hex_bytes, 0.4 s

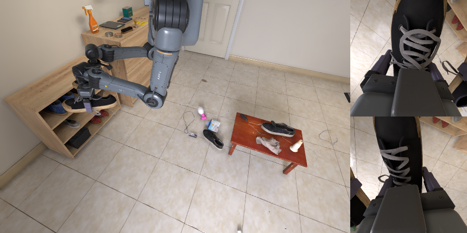R -475 627 883, -14 99 -2, -13 0 99, 70. L -450 627 684, -14 99 -2, -13 0 99, 87. Base. Camera 1405, 2 72 69, 100 -3 0

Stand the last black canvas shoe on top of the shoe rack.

80080080080080080059E8008008008008008007EA991795787
